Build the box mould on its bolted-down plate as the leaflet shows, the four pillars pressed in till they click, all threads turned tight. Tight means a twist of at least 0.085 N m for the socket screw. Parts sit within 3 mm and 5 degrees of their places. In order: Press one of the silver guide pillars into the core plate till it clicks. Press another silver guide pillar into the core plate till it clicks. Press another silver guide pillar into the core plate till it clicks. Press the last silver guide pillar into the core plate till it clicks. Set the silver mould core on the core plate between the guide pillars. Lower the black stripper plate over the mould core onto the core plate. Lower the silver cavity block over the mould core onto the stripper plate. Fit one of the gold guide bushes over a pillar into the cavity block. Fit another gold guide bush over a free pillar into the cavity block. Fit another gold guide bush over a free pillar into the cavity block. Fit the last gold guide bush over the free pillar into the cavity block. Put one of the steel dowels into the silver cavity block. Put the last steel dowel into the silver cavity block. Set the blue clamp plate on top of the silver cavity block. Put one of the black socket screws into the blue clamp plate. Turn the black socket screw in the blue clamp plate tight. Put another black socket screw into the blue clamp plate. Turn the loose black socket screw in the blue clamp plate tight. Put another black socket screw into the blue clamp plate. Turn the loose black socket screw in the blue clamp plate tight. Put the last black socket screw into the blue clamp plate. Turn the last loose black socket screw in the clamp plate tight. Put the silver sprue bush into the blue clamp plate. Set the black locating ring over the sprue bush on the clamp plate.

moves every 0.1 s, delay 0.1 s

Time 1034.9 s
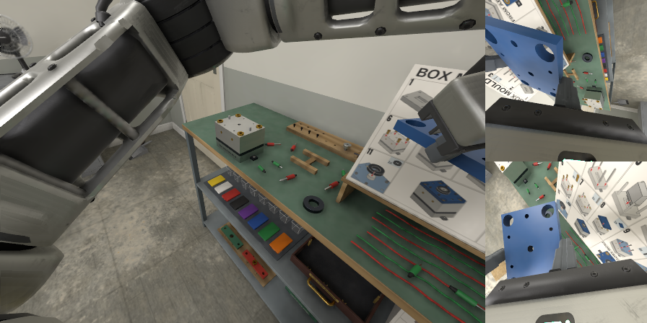C537 R598540309480585549597509523000e627515216 L564540304522581554404527499000e490505310 E524536

B508500517
B508500517
B508501516
B508501514
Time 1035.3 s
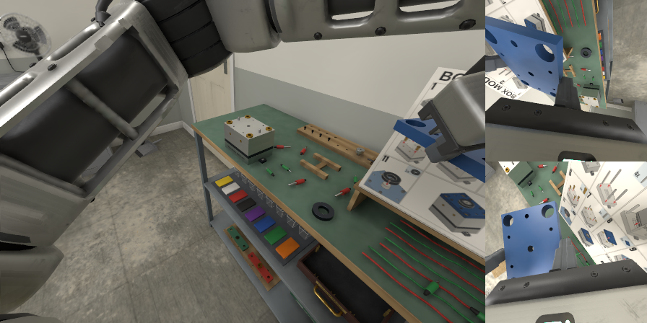C537 R598540309480585549597509523000e627515216 L564540304522581554404527499000e490505310 E524536

B506500512
B505500511
B504500509
B504500506
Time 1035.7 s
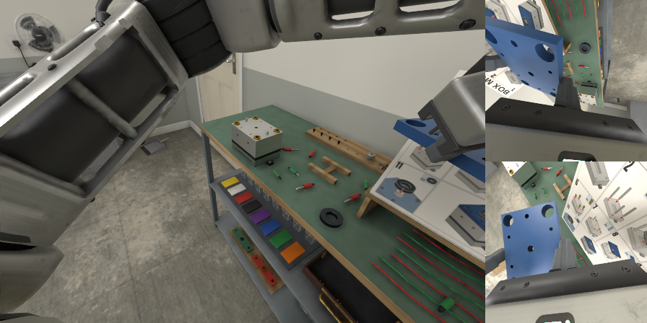C537 R598540309480585549597509523000e627515216 L564540304522581554404527499000e490505310 E524536

B503500504
hold
B500500502
B501500503
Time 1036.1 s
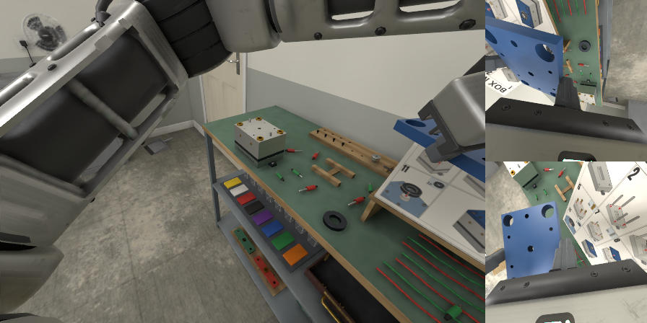C537 R598540309480585549597509523000e627515216 L564540303522581554404527499000e490505309 E524536

B503500506
B505500508
B505500510
B506500512
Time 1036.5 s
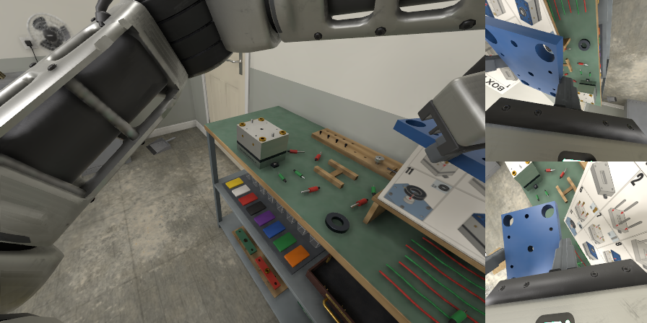C537 R598540309480585549597509523000e627515216 L564540303522581554404527499000e490505309 E524536

B507500514
B508500516
B509500517
B509500517
